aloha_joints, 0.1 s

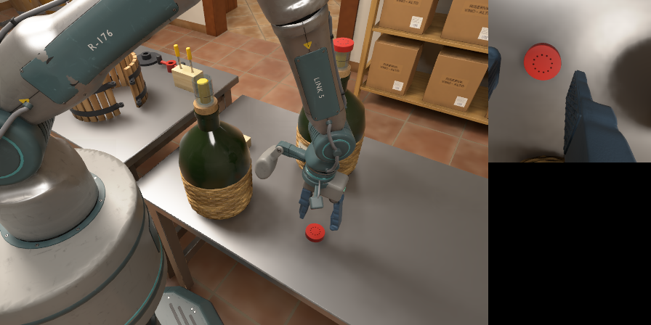R joints 19 54 107 10 24 -58, 500 -140 87, -7 10 -99, -50 86 12, 61. Torso joints 209. Camera 140 -505 745, 35 63 -69, 85 -53 -6
[0.327, 0.951, 1.868, 0.178, 0.419, -1.017, 0.68, 0.209]

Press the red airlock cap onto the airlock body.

[0.330, 0.985, 1.854, 0.189, 0.391, -1.032, 0.68, 0.209]
